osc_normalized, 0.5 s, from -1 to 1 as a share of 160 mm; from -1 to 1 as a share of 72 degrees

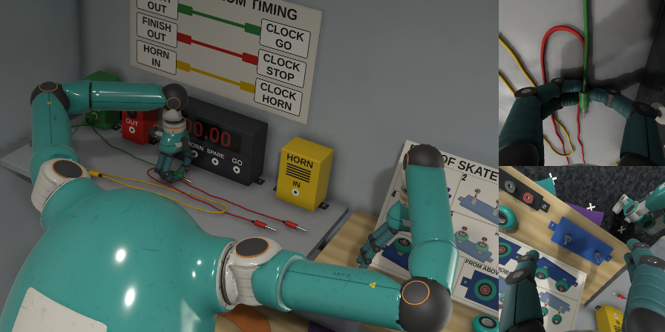R 331 -438 145, 0 1 -100, -57 82 1, 126, tips 0 -75 146, 12 74 147, -12 74 147. L 509 222 -1, 0 -6 -100, 99 -15 1, 10, tips 0 18 129, 12 -8 129, -12 -11 130. Base. Camera -852 -671 1051, 76 38 -52, 49 -87 8

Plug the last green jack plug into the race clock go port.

[0.000, 0.000, 0.000, 0.000, 0.000, 0.000, -1.00, 0.000, 0.000, 0.000, 0.000, 0.000, 0.000, 0.000, 0.000, 0.000, 0.000, 0.000, 0.000, 0.000, 0.000, 0.000, 1.00, 0.000, -0.125, -0.070, 0.000, 0.065, -0.054, 0.000, 0.099, -0.057, 0.000, 0.000, 0.000]
